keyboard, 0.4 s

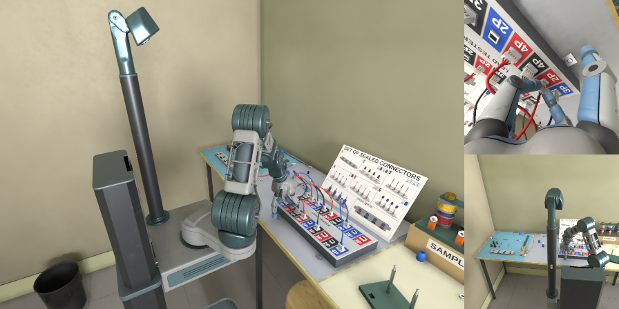R 231 658 939, 36 91 20, -44 -2 90, 8, tips 0 -13 157, 98 0 155, 0 14 157, -97 0 156. Base. Camera 731, -2 40 92, 100 5 0

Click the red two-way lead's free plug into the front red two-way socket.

> d1 f4 x8 thumb 0 17 -12 index 2 0 0 middle 0 -25 -20 ring -2 0 -1
